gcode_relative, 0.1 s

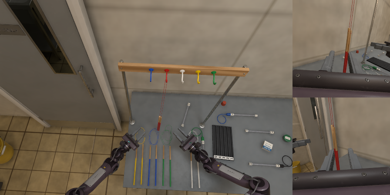R 613 -99 245, 76 65 8, 65 -76 0, 33. L 623 134 248, 68 -73 8, -73 -68 1, 33. Base. Camera 215 118 1533, 45 -2 -89, -3 -100 0

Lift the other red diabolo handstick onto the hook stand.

M2
